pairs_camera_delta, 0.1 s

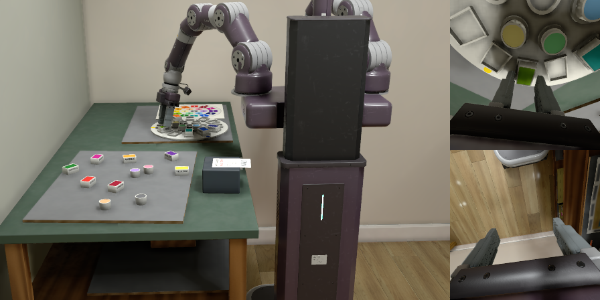R 295 -135 2139, 0 95 32, -100 2 -4, 94. L -237 -108 2128, -19 96 21, 53 28 -80, 36. Base. Camera 637, 0 -95 -32

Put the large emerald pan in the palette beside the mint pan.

R: position x=+0 y=+0 z=+0 | L: position x=-12 y=-8 z=-24 rotation rx=-0.1 ry=-0.7 rz=-0.3 | base forward=+0 left=+0 turn_left=+0.0
